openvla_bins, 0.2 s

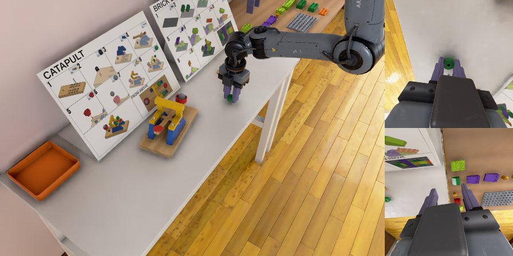R 258 -515 1354, -1 68 74, 49 -64 59, 60. L 139 -113 1138, 0 68 73, -77 -47 43, 25. Base. Camera 782, 1 -68 -73

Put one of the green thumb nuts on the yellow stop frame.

128 128 128 128 128 128 163 117 117 106 128 110 109 0 128 128 128
